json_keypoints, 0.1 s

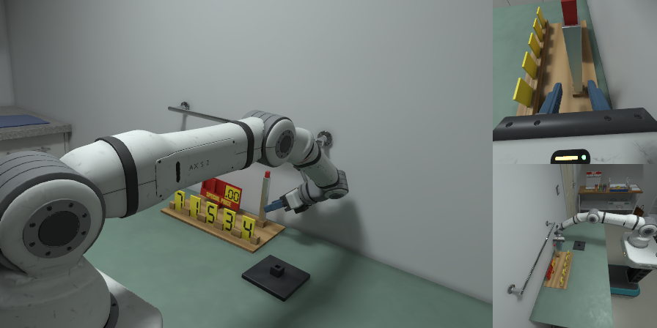R 783 65 93, 0 82 -58, 100 -1 -1, 42. Base. Camera -116 -381 540, 81 50 -30, 55 -83 10
{"arm": {"points": [782.5, -33.2, 161.9, 751.3, 64.9, 92.7, 813.7, 64.6, 92.3]}, "base": [0.0, 0.0, 0.000]}

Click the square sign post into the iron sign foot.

{"arm": {"points": [787.1, -10.6, 154.3, 759.7, 87.7, 85.2, 816.0, 87.1, 85.0]}, "base": [-0.1, 0.0, 0.000]}
